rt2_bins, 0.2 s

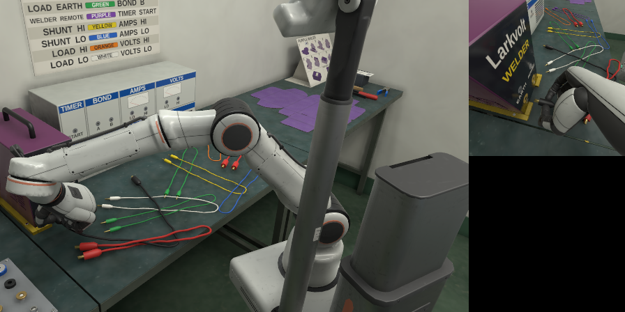R 406 593 43, 38 36 -86, 31 -92 -24, 5, tips 25 47 154, 26 82 157, 9 64 89, -14 62 79, -31 60 72. Base. Camera -485 591 717, 75 -44 -49, -47 -88 8

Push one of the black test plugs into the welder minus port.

0 136 132 128 128 128 128 255 128 128 128 128 128 128 128 128 128 128 128 128 128 128 128 128 128 128
